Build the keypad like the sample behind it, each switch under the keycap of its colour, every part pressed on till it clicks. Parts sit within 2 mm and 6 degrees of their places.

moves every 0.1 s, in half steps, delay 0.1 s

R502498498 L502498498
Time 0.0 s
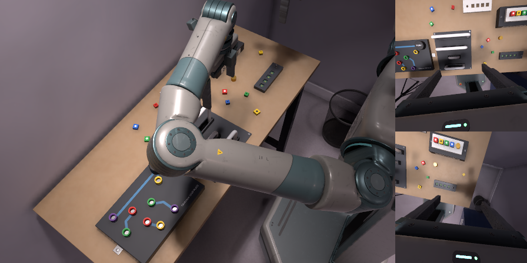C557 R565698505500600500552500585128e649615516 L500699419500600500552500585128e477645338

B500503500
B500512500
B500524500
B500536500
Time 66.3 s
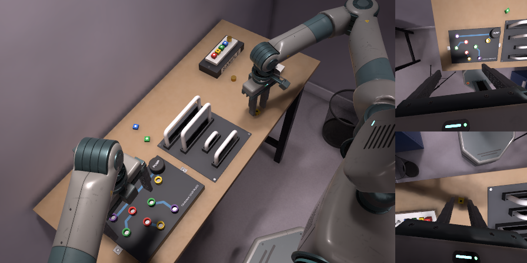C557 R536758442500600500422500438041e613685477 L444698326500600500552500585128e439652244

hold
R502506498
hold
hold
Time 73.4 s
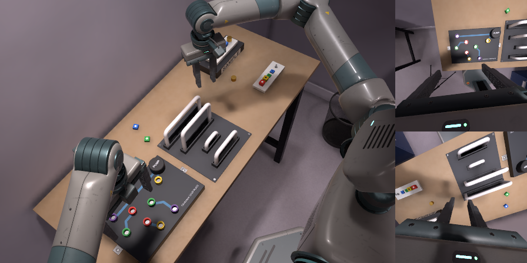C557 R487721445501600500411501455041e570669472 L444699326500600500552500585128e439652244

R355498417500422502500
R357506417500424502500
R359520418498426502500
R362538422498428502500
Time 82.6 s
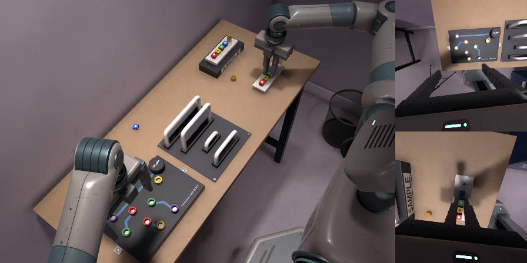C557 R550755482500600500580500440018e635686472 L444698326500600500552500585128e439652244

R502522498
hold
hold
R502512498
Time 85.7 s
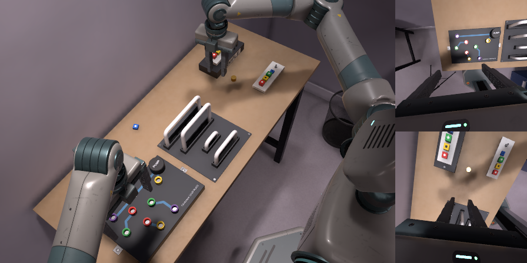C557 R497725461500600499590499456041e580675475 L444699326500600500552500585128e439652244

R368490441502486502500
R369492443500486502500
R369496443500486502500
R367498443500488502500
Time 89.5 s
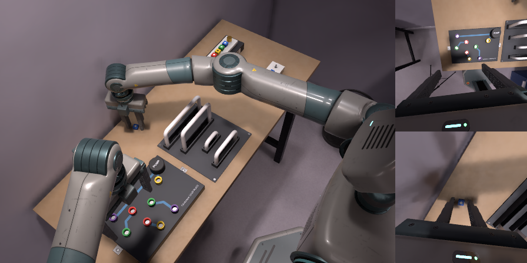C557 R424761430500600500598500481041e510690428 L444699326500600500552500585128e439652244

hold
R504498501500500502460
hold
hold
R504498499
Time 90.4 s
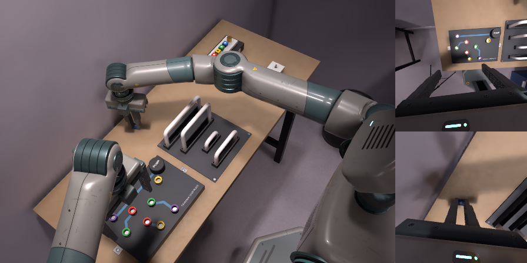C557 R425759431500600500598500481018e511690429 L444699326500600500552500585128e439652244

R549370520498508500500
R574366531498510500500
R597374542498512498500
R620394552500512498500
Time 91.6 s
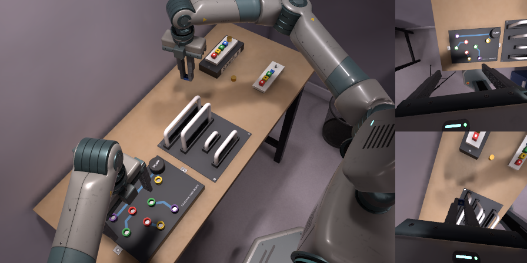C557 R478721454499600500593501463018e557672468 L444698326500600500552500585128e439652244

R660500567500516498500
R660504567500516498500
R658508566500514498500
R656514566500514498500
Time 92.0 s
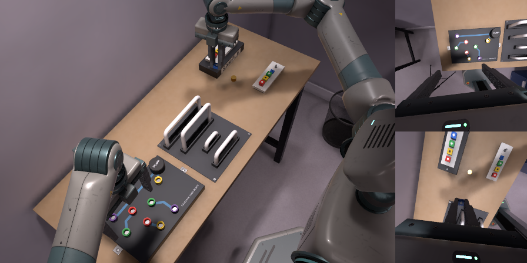C557 R503721465499600500589501455018e583674476 L444699326500600500552500585128e439652244

R655522564500514498500
R653530565500514498500
R651540563500512498500
R644556560500512498500
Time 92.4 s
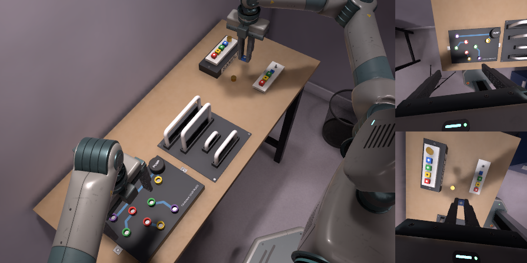C557 R528725476499600500586501448018e608678477 L444698327500600500552500585128e439652244

R635572556500512500500
R615590547500512500500
R590602536500510500500
R558598522
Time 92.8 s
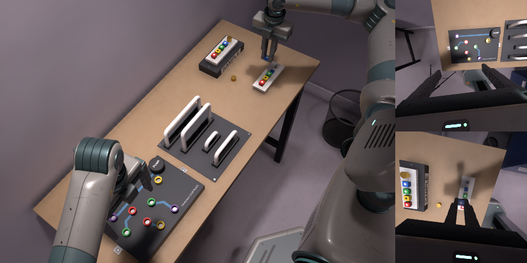C557 R549737485499600500582500443018e631683474 L444698327500600500552500585128e439652244

R533582511
R515552503502502500500
hold
hold
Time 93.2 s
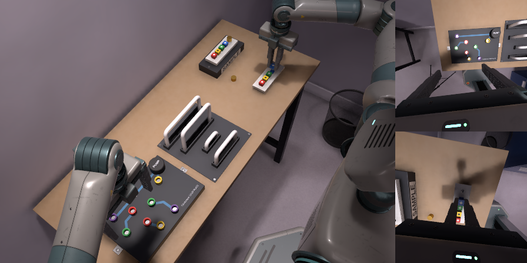C557 R555750488500600500581500441018e638685471 L444699327500600500552500585128e439652244

hold
R502498498
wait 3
R499496496
R497496495
hold
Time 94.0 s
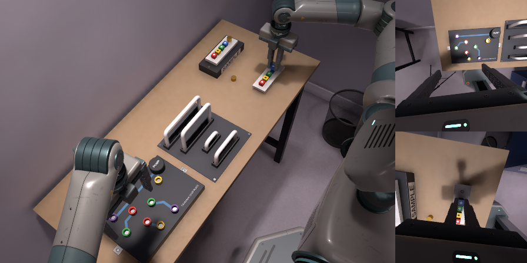C557 R555751488500600500580500441018e638686471 L444698327500600500552500585128e438652244

hold
hold
hold
R502506498
R502514498
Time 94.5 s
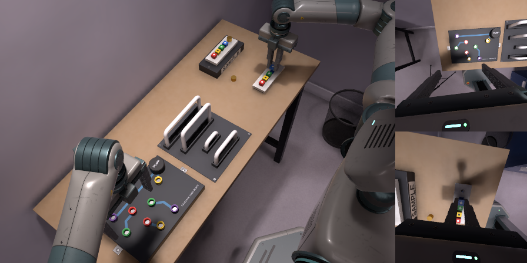C557 R554751487500600500580500441018e638686471 L444698327500600500552500585128e438652244

R502520498
R502520498
R500514498
hold
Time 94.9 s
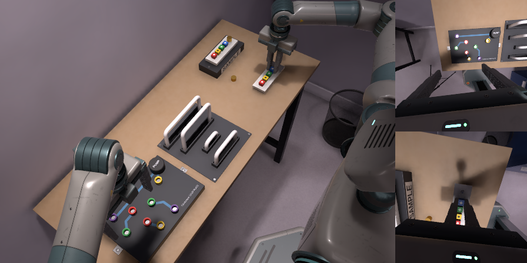C557 R554754487500600500580500441018e638686471 L444698327500600500552500585128e438652244

hold
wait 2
R500508498
R500512498
R502518498
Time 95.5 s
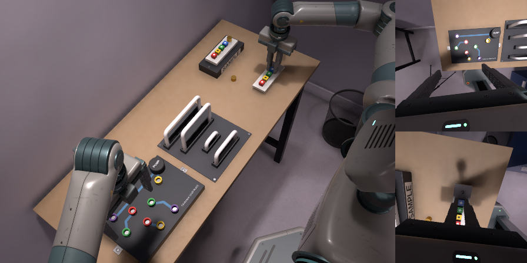C557 R554754487500600500580500441018e638686471 L444698326500600500552500585128e438652245

R502522498
hold
hold
R500512498
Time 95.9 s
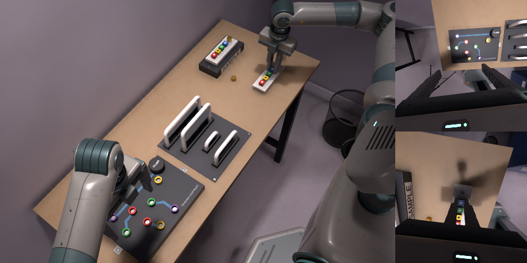C557 R554755487500600501580501441018e638686471 L444698326500600500552500585128e438652245

R500504498
R500502498
hold
hold
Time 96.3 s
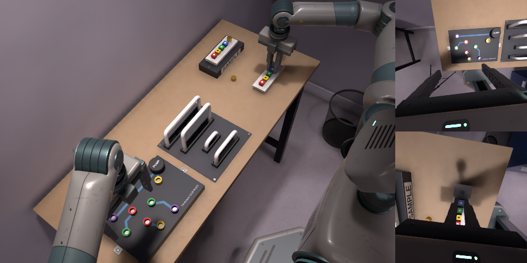C557 R554755487500600500580500441018e638686471 L444699327500600500552500585128e438652245

hold
R499502496500500500525
hold
hold
R502496498
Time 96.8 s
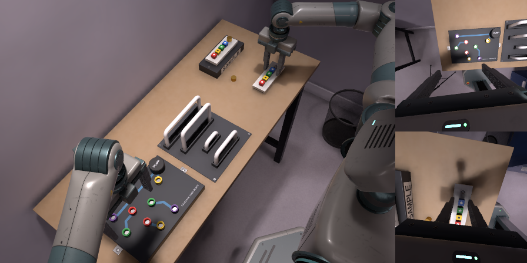C557 R554755487500600500580500441043e638687471 L444699327500600500552500585128e438652244

R502490498
R495464497
R483438496500498500500e479484507 Le498504502
R443436492500496500500
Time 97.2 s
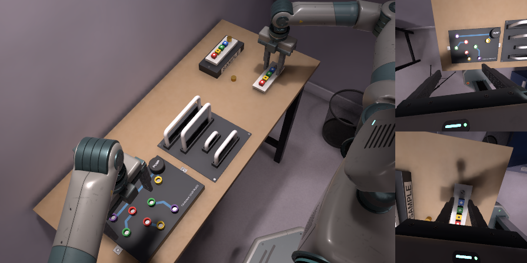C557 R554754487500600500580500441043e638686471 L444698327500600500552500585128e439652244

R405450488500492500500
R374474487500490500500
R362494485500488500500
R361514483500488500500
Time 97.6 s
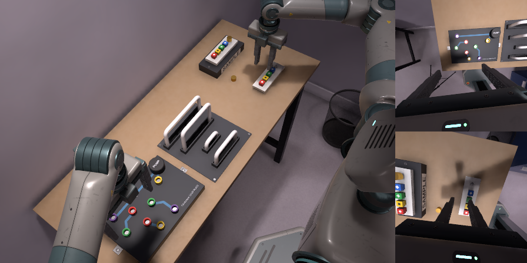C557 R542746486500600500582500443043e626684475 L444698327500600500552500585128e438652245

R373530483500488502500
R405542486
R439546491
R470534494
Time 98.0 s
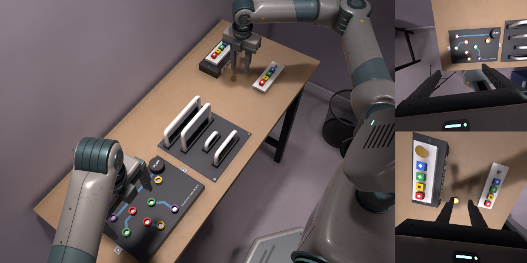C557 R521750484500600499586499449043e606686478 L444699327500600500552500585128e438652245

R487518497
hold
hold
hold
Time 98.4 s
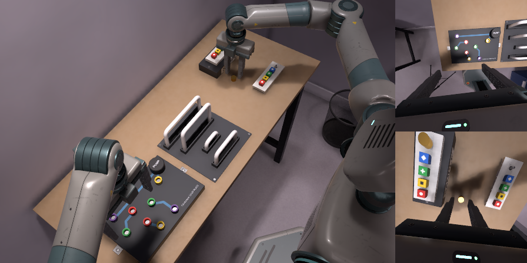C557 R517754484500600500586500449043e602687478 L444698327500600500552500585128e439652244

R502516498
R502532498502500500500e490506500
R502542498
R502536498
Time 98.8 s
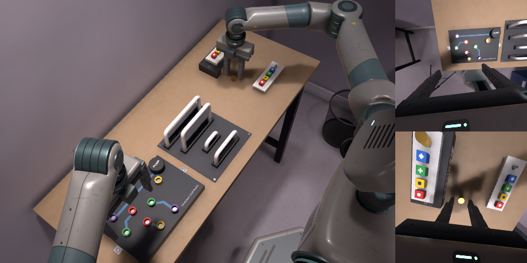C557 R517757484500600500586500449043e602688478 L444698326500600500552500585128e439652244

R502522498
R502510500
hold
hold
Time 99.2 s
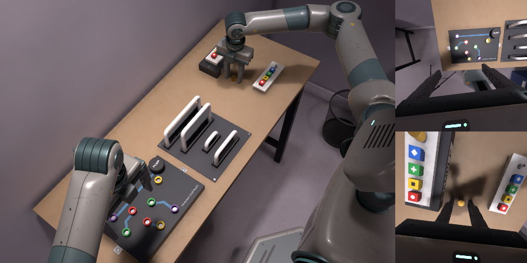C557 R517761484500600500586500449043e602689478 L444698327500600500552500585128e438652244

hold
R500498498500500500460
R500498498500500500460
R502498498500500500460
R502498498500500500490
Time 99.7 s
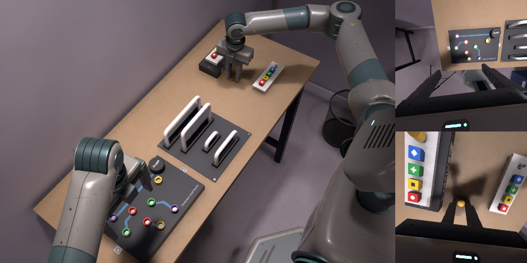C557 R517761484500600500586500449020e602689478 L444698327500600500552500585128e438652244

R503492497500500500490
R508470500500500500490
R519444502
R547426508500504500500
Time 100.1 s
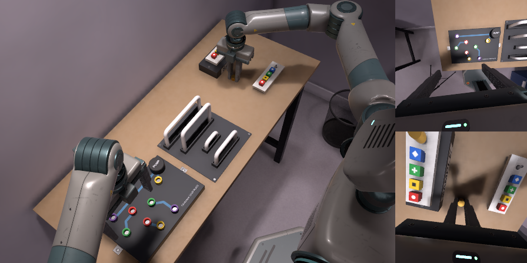C557 R517759484500600500586500449020e602689478 L444699327500600500552500585128e438652244

R575422514500506500500
R601436521500508498500
R618452523500508498500
R624472526500510498500
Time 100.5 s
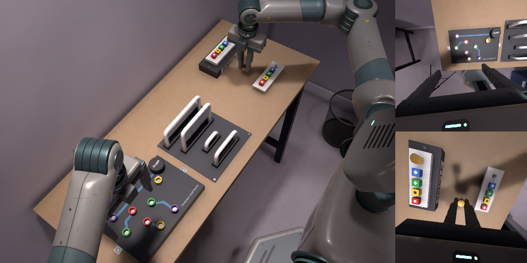C557 R529748487500600500585500447020e612685477 L444698326500600500552500585128e438652244

R626484526500510498500
R622500524500510500500
R611512523500508500500
R585524516
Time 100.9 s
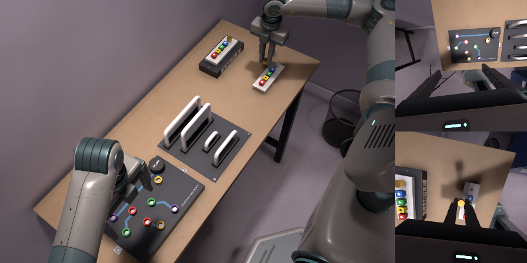C557 R549746491500600500581500442020e630685474 L444698327500600500552500585128e438652244

R556530510
R529526504
R513516501
hold
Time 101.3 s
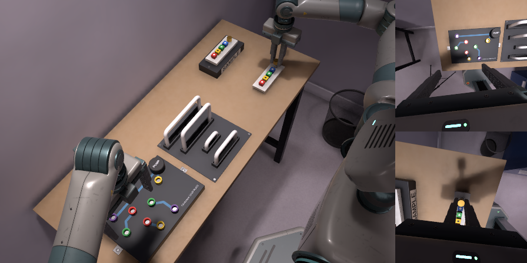C557 R558751493500600500581500441020e640685470 L444698327500600500552500585128e438652245

hold
hold
hold
R501500496
R501504496500502500500
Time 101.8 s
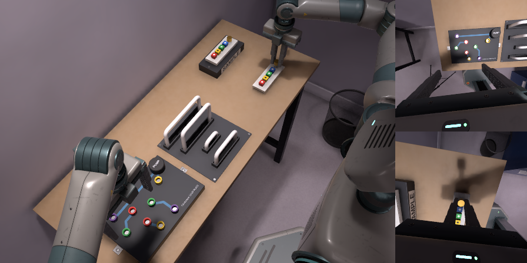C557 R559752493500600500581500441020e641685470 L444698327500600500552500585128e438652245

R502508498
R502510498
R502512498
R502514498
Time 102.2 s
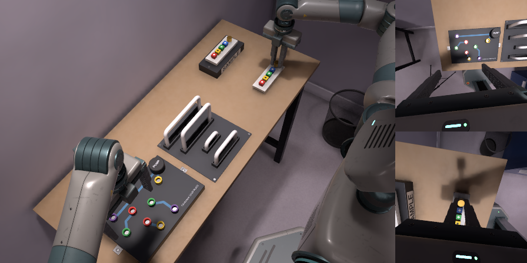C557 R559753493500600500580500440020e641686470 L444698327500600500552500585128e438652245

hold
hold
hold
R500502498500500500513
hold
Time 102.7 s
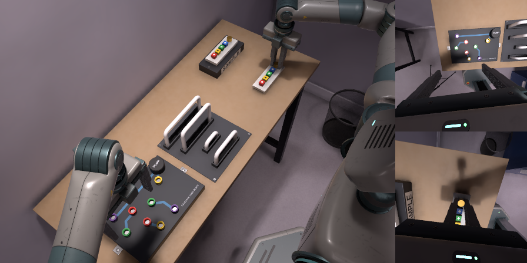C557 R559755493500600500580500440020e641686470 L444698326500600500552500585128e438652245

hold
hold
R502492498
R502476498
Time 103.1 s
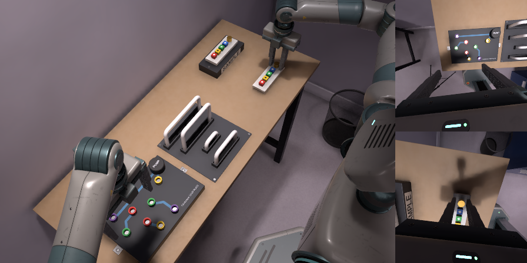C557 R559755493500600500580500440033e641686470 L444699327500600500552500585128e438652245

R503460497
R502462498
hold
R501488496
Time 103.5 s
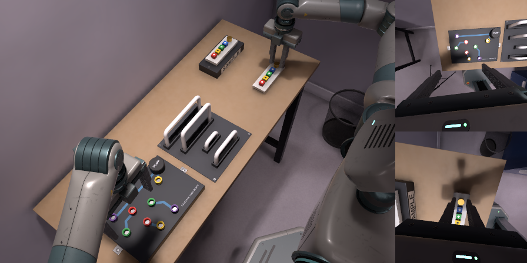C557 R559751493500600500580500440033e641685470 L444698327500600500552500585128e438652245

hold
hold
hold
R502496498500500500467
hold
